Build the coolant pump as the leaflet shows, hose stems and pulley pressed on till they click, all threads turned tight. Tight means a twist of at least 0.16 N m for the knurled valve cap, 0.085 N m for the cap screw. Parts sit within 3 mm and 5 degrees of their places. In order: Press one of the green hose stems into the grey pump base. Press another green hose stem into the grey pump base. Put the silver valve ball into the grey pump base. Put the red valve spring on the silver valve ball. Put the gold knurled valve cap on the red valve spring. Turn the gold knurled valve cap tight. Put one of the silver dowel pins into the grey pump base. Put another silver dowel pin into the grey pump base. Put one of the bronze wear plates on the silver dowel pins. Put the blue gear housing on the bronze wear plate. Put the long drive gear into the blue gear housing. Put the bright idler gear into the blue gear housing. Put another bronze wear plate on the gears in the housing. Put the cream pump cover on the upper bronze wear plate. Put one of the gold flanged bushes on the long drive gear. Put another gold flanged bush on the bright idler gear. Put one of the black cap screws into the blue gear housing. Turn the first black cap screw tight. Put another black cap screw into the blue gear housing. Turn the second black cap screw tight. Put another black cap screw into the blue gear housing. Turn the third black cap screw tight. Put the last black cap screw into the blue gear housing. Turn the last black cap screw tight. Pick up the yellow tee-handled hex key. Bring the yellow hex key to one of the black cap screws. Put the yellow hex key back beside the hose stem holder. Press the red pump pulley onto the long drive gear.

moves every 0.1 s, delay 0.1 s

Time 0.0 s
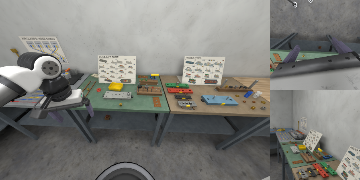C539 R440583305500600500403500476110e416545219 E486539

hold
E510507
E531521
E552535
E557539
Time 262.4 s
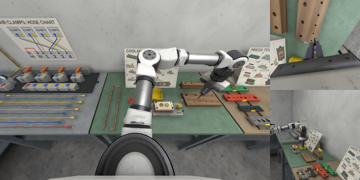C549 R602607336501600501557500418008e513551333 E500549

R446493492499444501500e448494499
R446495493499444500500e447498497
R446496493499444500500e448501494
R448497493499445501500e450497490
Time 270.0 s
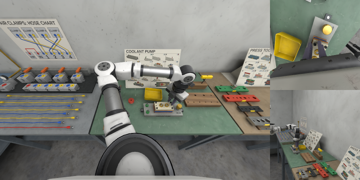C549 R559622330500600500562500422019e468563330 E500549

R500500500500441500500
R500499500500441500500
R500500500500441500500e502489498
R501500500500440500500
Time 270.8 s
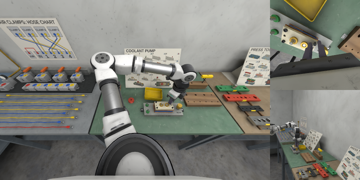C549 R559621330500600500570500571019e469551328 E500549

R500500500500544500500e498513503
R500500500500557500500
R500500500500559500500
R500500500500560500500
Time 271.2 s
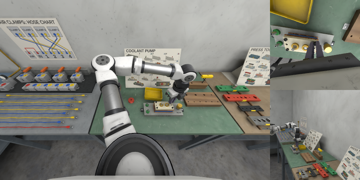C549 R559621330500600500599500517009e468557329 E500549

R500500500500560500500
R500500500500560500500e499513502
R500500500500560500500
R500500500500560500500
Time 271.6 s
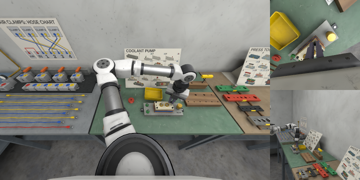C549 R559621330500600500575500434009e468562330 E500549

R500500500500559500500
R500500500500559500500
R500500500500560500500e501513502
R500500500500560500500
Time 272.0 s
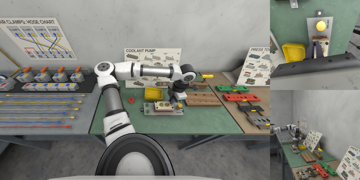C549 R559621330501600500496500400009e467566331 E500549

R500500500500560500500
R500500500500560500500
R500500500500560500500
R500500500500560500500
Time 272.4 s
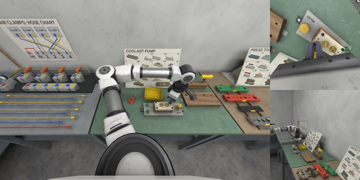C549 R559622330501600500426501432009e467569331 E500549

R500500500500559500500e501511501
R500500500500559500500
R500500500500560500500
R500500500500560500500
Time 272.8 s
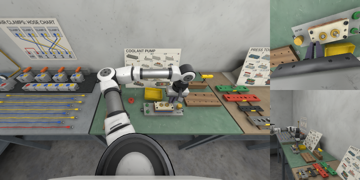C549 R559622330501600499403501525009e468573331 E500549

R500500500500560500500
R500500500500560500500
R500500500500557500511
R500500500500541500500
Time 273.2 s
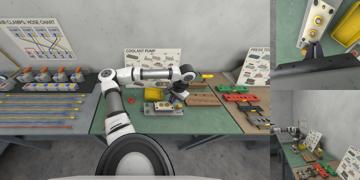C549 R559622330500600499459501591009e469575332 E500549

R500500500500524500500
R500500500500511500500
hold
hold
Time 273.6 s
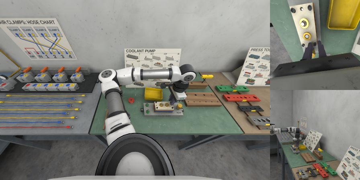C549 R559622330500600500490500600020e469575332 E500549

hold
hold
R500500500500475500500e499502500
R500500500500451500500
R500500500500441500500
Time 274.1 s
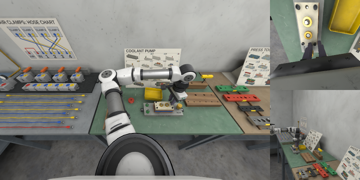C549 R559621330500600500456501590020e469575332 E500549

R500500500500440500500
R500500500500440500500
R500499500500441500500
R500499500500441500500e497496499
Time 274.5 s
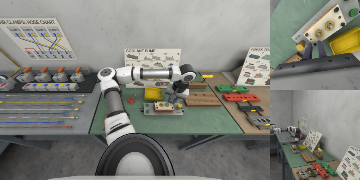C549 R559621330500600500403501522020e468572331 E500549

R500500500500440500500
R500500500500440500500
R500499500500440500500e498494499
R499500499500440500500
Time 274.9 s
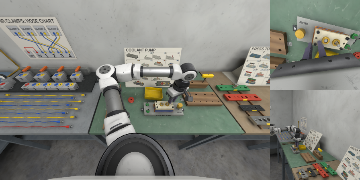C549 R559620330501600500421500438020e468567331 E500549

R500500500500440500500
R500500500500440500500
R500500500500441500500e499494500
R500500500500441500500
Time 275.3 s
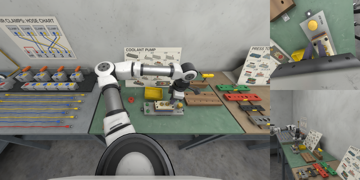C549 R559620330500600500488500401020e468564331 E500549

R500501500500440500500
R500501500500440500500
R500499500500440500500
R500499500500440500500
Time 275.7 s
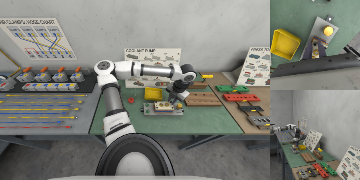C549 R559621330500600500577500436020e468561330 E500549

R500500500500440500500e502492499
R500500500500441500500
R501500500500441500500
R500500500500440500500
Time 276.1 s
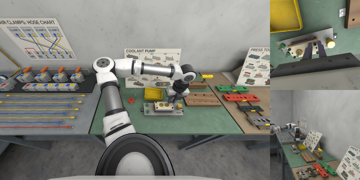C549 R559622330500600500598500520020e468557329 E500549

R500500500500443500481
R500500500500458500500
R500500500500480500500
R500500500500514500500
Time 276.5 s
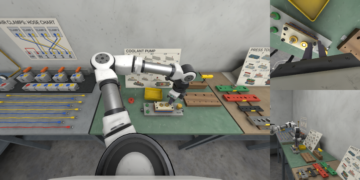C549 R559622330500600500570500571017e468553328 E500549

R500500500500544500500e500513503
R500500500500557500500
R500500500500559500500
R500500500500560500500
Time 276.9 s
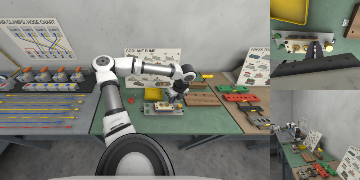C549 R559621330500600500600500506009e468557329 E500549

R500500500500560500500
R500500500500560500500
R500500500500560500500e498513502
R500500500500560499500
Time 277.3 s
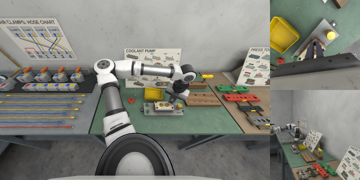C549 R559621330500600500575500434009e468561330 E500549

R501500500500560499500
R501500500500559500500
R501500500500559500500
R500500500500560500500
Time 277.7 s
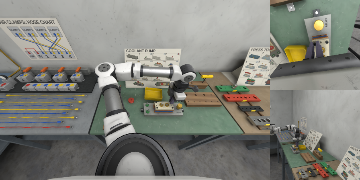C549 R559621330500600500496500400009e468565331 E500549

R500500500500560499500e501513501
R500500500500560499500
R501500500500560500500
R500500500500560500500
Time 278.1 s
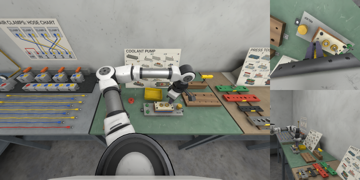C549 R559622330501600500419501441009e467570331 E500549

R500500500500560500500
R500500500500559500500
R500500500500559500500e503509501
R500500500500560500500
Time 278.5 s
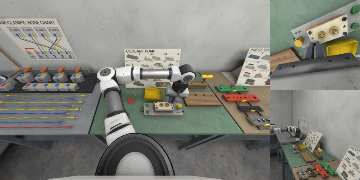C549 R559622330501600499403501525009e468572331 E500549

R500500500500560500500
R500500500500560500500
R500500500500557500511
R500500500500542500500
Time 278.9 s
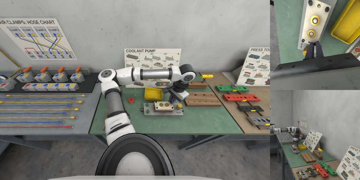C549 R559622330500600499468501595009e469575332 E500549

R500500500500524500500
R500500500500510500500
R500500500500503500500
hold
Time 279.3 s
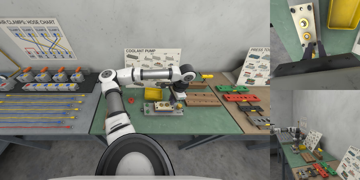C549 R559622330500600499490501600020e469575332 E500549

hold
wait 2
R500500500500477500500e500502501
R500500500500454500500
R500500500500446500500
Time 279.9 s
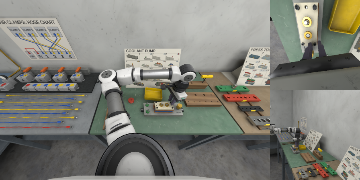C549 R559622330500600499458501591020e469575332 E500549

R500499500500445500500
R500499500500445500500
R500500500500445500500
R500500500500445500500
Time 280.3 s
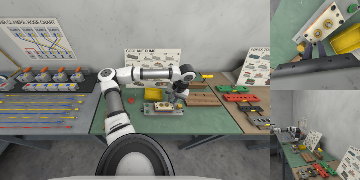C549 R559621330501600500405501532020e468572331 E500549

R499500500500445500500e498496499
R499500500500445500500
R500500500500445500500
R500500499500445500500
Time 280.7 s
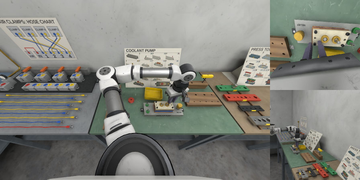C549 R559621330501600500412501452020e468569331 E500549

R500500499500445500500e500497500
R500500500500444500500
R500500500500444500500
R500500500500445500500
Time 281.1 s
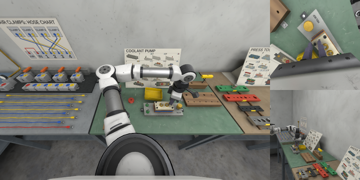C549 R559621330500600500476500403020e468567331 E500549

R500499500500445499500
R500500500500445500500
R500500500500445500500
R501500500500445500500
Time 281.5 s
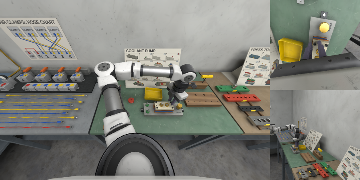C549 R559621330500600500555500416020e468563330 E500549

R500500500500445500500
R500500500500445500500e501493499
R500500500500445500500
R500500500500445500500
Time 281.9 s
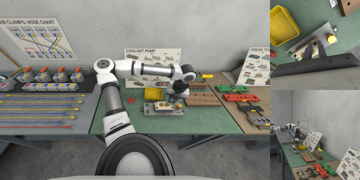C549 R559621330500600500599500483020e468559330 E500549

R500500500500445500500
R500500501500445500500
R500500501500447500481
R500500500500461500500
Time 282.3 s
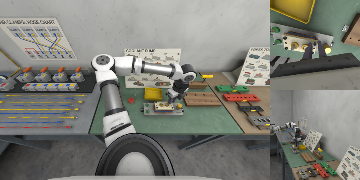C549 R559621330500600500580500560020e468553329 E500549

R500500500500481500500
R500500500500514500500e500507502
R500500500500544500500
R500500500500558500500
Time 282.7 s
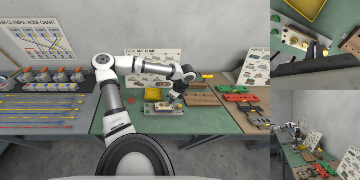C549 R559622330500600500582500557009e468554329 E500549

R500500500500560500500
R500500500500559500500
R500500500500559500500e498513502
R500500500500560500500
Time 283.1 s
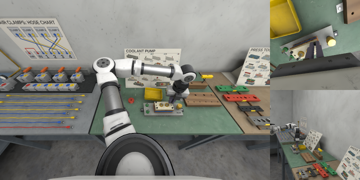C549 R559622330500600500593500462009e468560330 E500549

R500500500500560500500
R500500500500560500500
R500500500500560500500e500513502
R500500500500560500500
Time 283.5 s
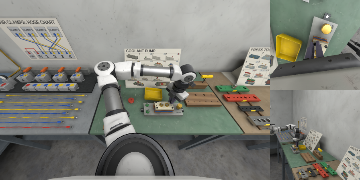C549 R559622330500600500528500404009e468565331 E500549

R500500500500560500500
R500500500500559500500
R500500500500559500500
R500500500500560500500e501511501
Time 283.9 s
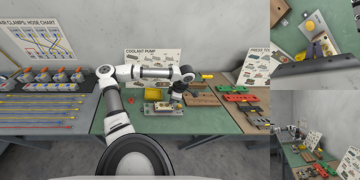C549 R559622330501600500453501412009e468568331 E500549

R500500500500560500500
R500500500500560500500
R500500500500560500500
R500500500500560500500
